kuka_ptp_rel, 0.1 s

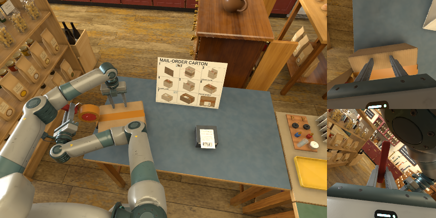R joints 66 -7 -96 104 -22 -104 52, 619 206 241, 99 13 -4, 12 -81 58, 22. L joints 85 4 -84 58 87 -94 -118, 707 -14 127, -8 -1 -100, 14 -99 0, 60. Torso joints 752. Base. Camera 59 -291 1029, 57 1 -82, 0 -100 -2

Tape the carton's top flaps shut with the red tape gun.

R: PTP_REL {A1 0.34, A2 -1.93, A3 -1.16, A4 -2.48, A5 0.43, A6 0.37, A7 -1.50}
R: GRIP(0.0)
